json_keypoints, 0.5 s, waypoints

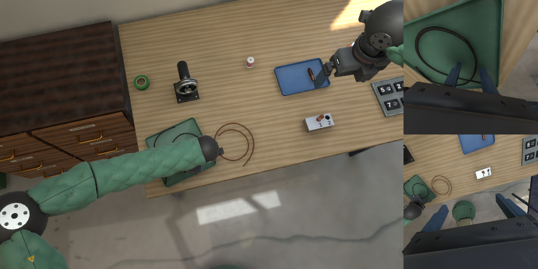R 807 -346 1229, 0 0 -100, 0 -100 0, 110. L 746 88 842, 7 35 -93, -98 19 0, 44. Camera 523 41 1889, 29 -3 -96, -15 -99 -2
{"right": {"points": [807.1, -346.5, 1349.0, 807.1, -281.4, 1229.1, 806.8, -411.4, 1229.0]}, "left": {"points": [737.3, 45.5, 954.5, 714.7, 93.9, 842.3, 777.3, 81.7, 842.6]}}

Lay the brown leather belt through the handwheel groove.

{"right": {"points": [811.5, -290.9, 1289.9, 813.9, -262.6, 1170.0, 809.0, -318.7, 1169.9]}, "left": {"points": [738.1, 48.4, 1003.8, 714.9, 93.7, 890.5, 777.5, 81.5, 890.8]}}
